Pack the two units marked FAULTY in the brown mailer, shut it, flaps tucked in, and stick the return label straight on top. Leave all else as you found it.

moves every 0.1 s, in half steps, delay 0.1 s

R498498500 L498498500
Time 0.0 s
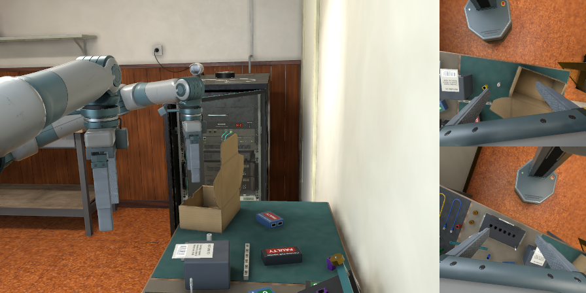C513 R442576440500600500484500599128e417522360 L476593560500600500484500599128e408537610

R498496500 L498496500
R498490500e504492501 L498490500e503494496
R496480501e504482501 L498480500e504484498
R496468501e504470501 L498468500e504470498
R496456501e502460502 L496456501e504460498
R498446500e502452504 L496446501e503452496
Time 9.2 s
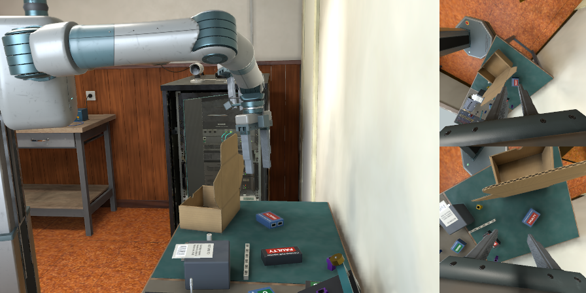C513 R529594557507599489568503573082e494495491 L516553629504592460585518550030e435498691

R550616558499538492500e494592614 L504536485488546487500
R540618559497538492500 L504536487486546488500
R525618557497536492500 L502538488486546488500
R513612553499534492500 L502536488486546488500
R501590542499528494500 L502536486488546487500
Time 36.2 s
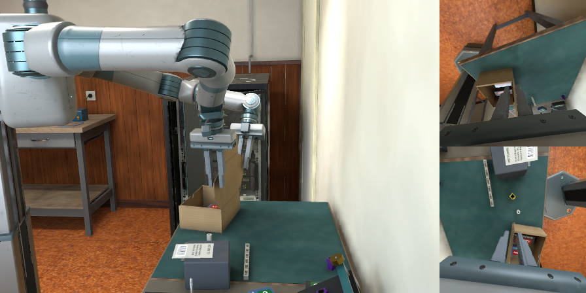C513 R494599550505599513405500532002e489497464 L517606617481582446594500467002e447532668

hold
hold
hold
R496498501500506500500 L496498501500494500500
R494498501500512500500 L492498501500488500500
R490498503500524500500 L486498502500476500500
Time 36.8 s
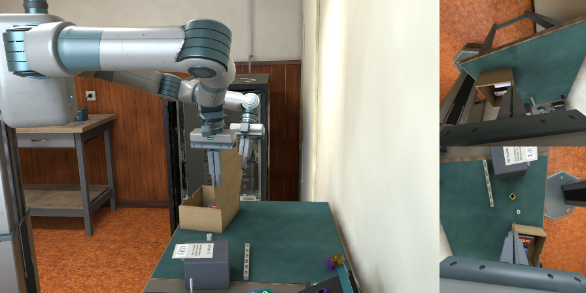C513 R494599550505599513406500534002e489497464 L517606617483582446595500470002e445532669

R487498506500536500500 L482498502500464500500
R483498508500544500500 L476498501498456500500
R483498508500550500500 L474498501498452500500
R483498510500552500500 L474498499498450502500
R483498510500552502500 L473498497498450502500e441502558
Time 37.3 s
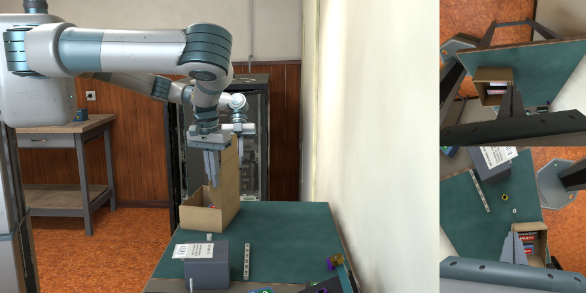C513 R492599552509599511420501560002e490500466 L513606617500582443600499498002e433535683

R485498512500552502500 L473498495498448502500
R485498512500552502500 L473498493498448502500
R486498514500552502500 L473498493498448500500
R488498514500554502500 L475498491500450500500
R488498514500554502500e506512533 L476498489500450500500
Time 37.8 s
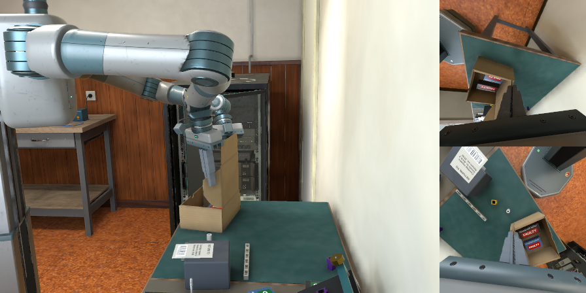C513 R490599554512599508443501582002e491502469 L509606617519582446595499532002e424534692

R490500515500552502500 L476498489500450502500
R492498515500552502500 L478498487500450500500
R492498515500552502500 L478498485500450500500
R494498515500552500500 L480498482500450500500
R494498517500552500500 L480498482498450500500
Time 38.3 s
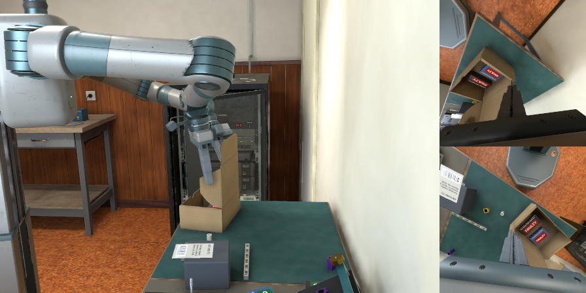C513 R488599557514599502480500598002e492506476 L505606614538582458575499566002e415535698

R496498517500552500500 L481500480498450500500
R496498517500552500500 L481500480498450500500
R494500517501552496500 L483502480498450496500
R492502517501550492500 L483502480495452493500
R490504517498546486500 L482506482492456487500
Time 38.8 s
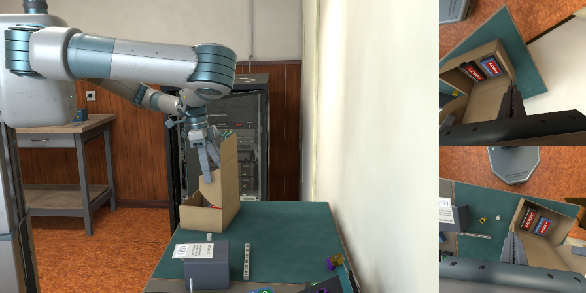C513 R488599561515599497513501599002e493508481 L502606611551581471550499587002e413542696

R486506518497540480500 L480510486490460481500
R478512517494530470500 L479516491486470472500
R472518514491518463500 L477520497485482464500
R467522512487508457500 L476524501485492458500e397564499
R467526510484502456500 L476526505484498454500
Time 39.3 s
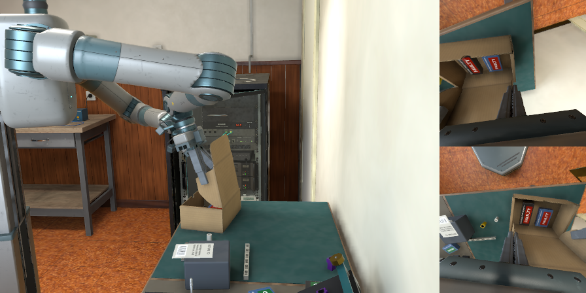C513 R484602564535593487536499593002e493514499 L499609610572565478528501596002e398559692

R467528508484498456500e481538617 L480528505486502453500
R469528508485498458500e477530620 L480528505487502457500
R474524505488498467500e477514606 L484524504489502465500
R480518503491498475500e480508581 L486518502495502476500
R488512500e488502548 L490512499498502486500
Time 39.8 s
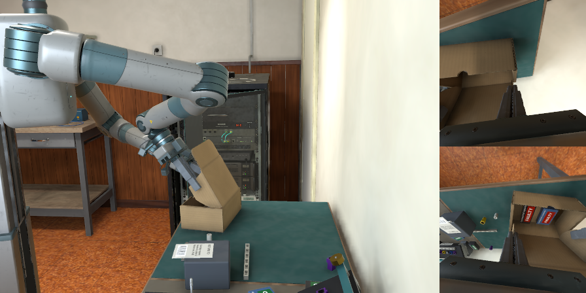C513 R479607566560577479535499594002e489520522 L496614611587540472530502596002e377572688

R494506499497498494520
hold
hold
hold
hold
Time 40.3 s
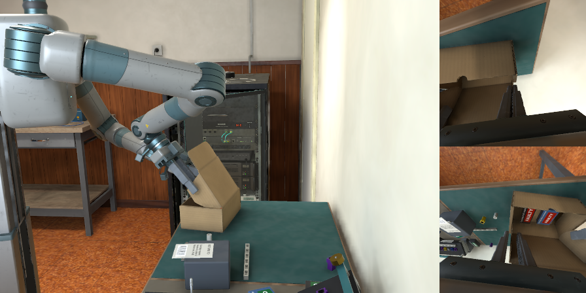C513 R479608566562576478534499594022e488520525 L495614611589537472530501596002e375574687

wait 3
R499500494
hold
hold
R498498496
hold
hold
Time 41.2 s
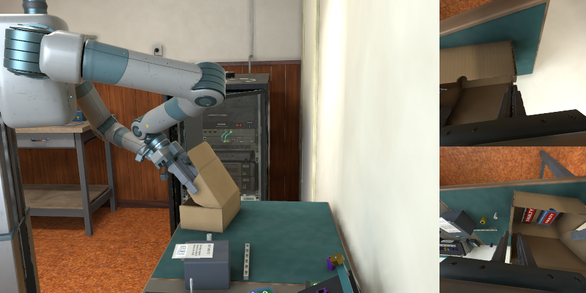C513 R479608566562576478534499594022e488520524 L495614611588537472530501596002e374573687

R490488499e500478516
R480476505502502500500e496462535
R463456511504506499500e498446545
R452440518506510501500e491430560
R446430523512520502500e488416564
R447426529516530502535e487416560
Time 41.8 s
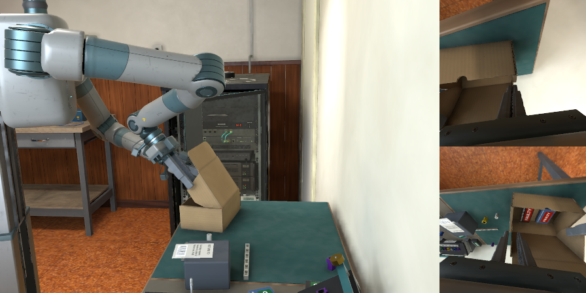C513 R473601568561576478537497593022e487509534 L495614611589537472530501595002e374573687

R452426534521538503500e484418552
R456428538525542503500e489422540
R465426539527544505500e486412532
R473428538527546505500e488424520
R484430536527546505500e496438501
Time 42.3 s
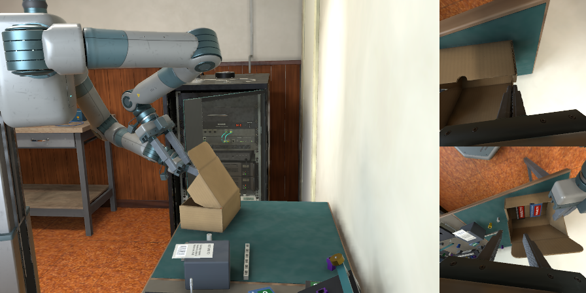C513 R465587576553581475561484578057e485492542 L495614611588537472530501595002e374573687

R500434532527546505500
R520440528527544503500
R535446524527544503500
R551454520527544503500
R561460516527544505500
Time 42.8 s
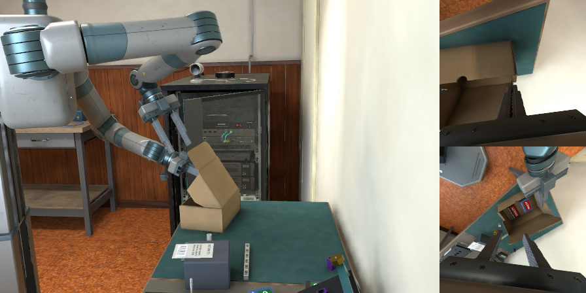C513 R467574583543587476582474551057e487485535 L495614611588537472530501595002e375574687

R570466513527544505500
R574470513527544503500
R576478510527546503500
R576488512527546503500
R574500511527546503500
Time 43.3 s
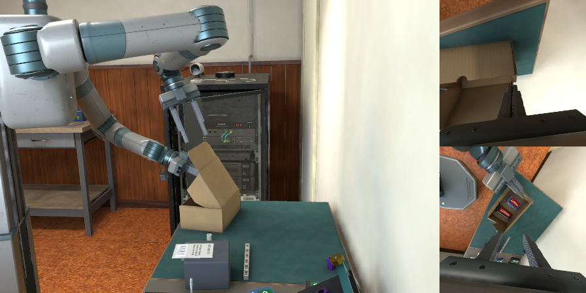C513 R481569586533592480594470518057e491484523 L495614611588537472530501595002e375574687

R568514513529544502500
R558528513529544502500
R546540514527542503500
R526546515523538505500
R506550515521530507500
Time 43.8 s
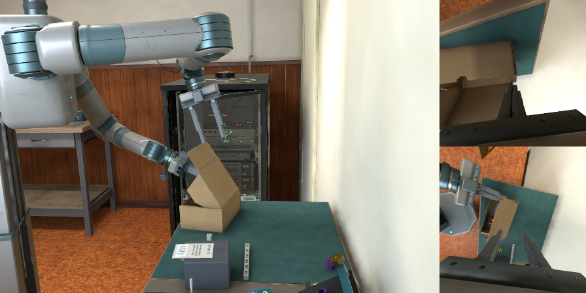C513 R494573589526596488595472483057e493492515 L495614611588537472530501595002e375574687

R484548516516520512500
R468546514512510517500
R459546513511504521500
R459548509509502525500
R467554506509500527500
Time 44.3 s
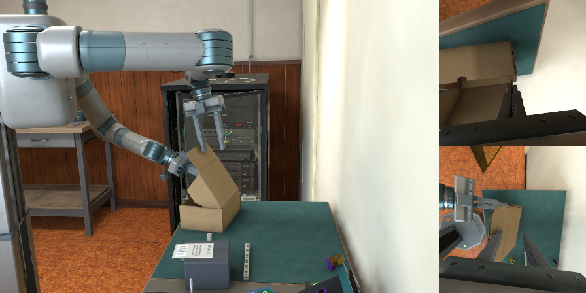C513 R491582592516599494594483470056e493500513 L495615611588537472530501595002e374574687

R474558505509500527500
R486562502509500527500
R496562499509500525500
R505558495507500521500e494550483
R511554493506500515500e494540487
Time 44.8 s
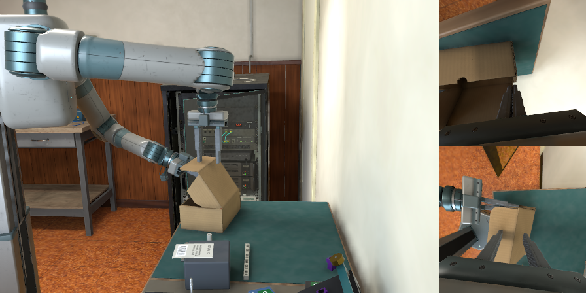C513 R488594593496600502595505469057e493513508 L495615611589537472530501596002e374574687

R513544492503500510500
R511534493
R509520493
hold
hold
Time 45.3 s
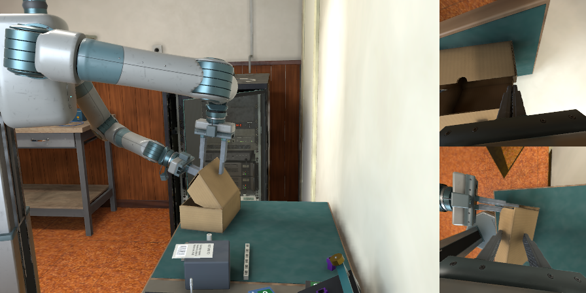C513 R490601593489599504594512469057e492516507 L495615611588538472530501595002e375573687

hold
R501502496500500498494 L498496498500500500522
hold
L498498498
hold
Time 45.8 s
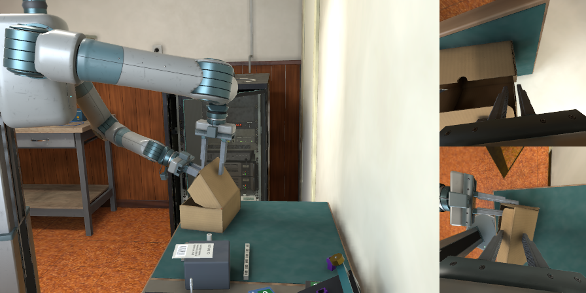C513 R490601593489599504594512469052e492517507 L495614611588538472530501595024e375573687

hold
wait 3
L499500496
hold
hold
hold
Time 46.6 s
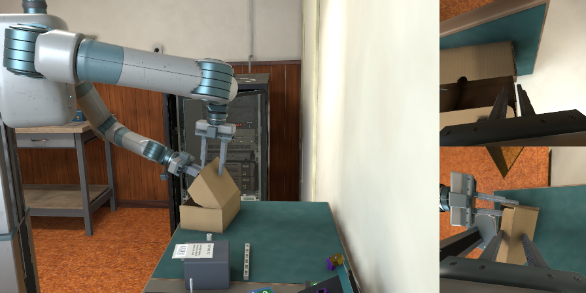C513 R490601593489599504594512469052e492517507 L495615611588538472530501595024e375573687

L488498502
L475498507
L454498520
R499500496499500496500 L440498538
R498502496499500492500 L445498561
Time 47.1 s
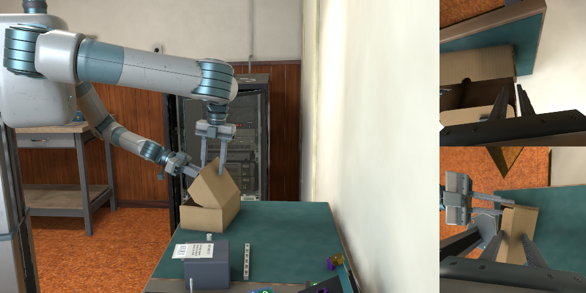C513 R490601593489599504594511469052e492517507 L490615614588538472530501595024e369572689

R494506497496498488500 L462494581
R490514499494498481500 L488484596500500498500e468444550
R484522502491498473500 L507476600
R478530503489500463500 L515472587
R474534503487500457500 L516472564
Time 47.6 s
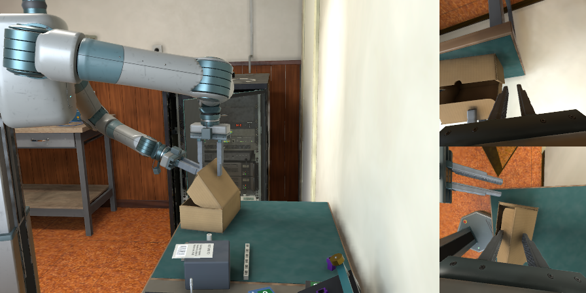C513 R488603593500600500595500469052e492516509 L486613630588537472530501595024e362564697

R474538503486500453500 L511480537
R474542503486498453500
R476542503487498459500 L501494504
R478540501490498467500
R482534498494498481500
